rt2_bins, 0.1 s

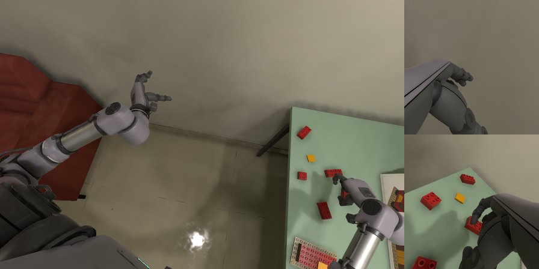R 556 -377 66, 6 -2 -100, 86 50 4, 24, tips 15 19 109, 23 74 110, 5 43 74, -11 40 66, -27 38 59. L 463 400 247, 83 -6 -56, -23 -94 -25, 96, tips 15 12 123, 26 -106 124, 5 -106 125, -16 -106 122, -40 -102 103. Base. Camera 207 31 832, 30 20 -93, 56 -83 0

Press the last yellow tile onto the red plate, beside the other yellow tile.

0 128 128 128 128 128 128 189 128 128 128 128 128 128 128 128 128 128 128 128 128 128 128 128 128 128 128 128 128 0 128 128 128 128 128 128 128 128 128 128 128 128 128 128 128 130 125 131
